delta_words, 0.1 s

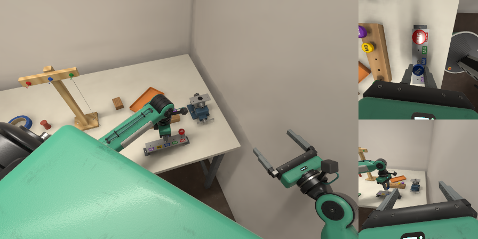R 288 512 281, -37 16 92, 89 -23 40, 110. L -65 754 455, 0 100 0, 15 0 -99, 29. Camera 853, 0 81 59, 100 0 0

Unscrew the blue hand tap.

R right 0 tipaway 0 L right 1 up 2 away 1 cw 17 open 15
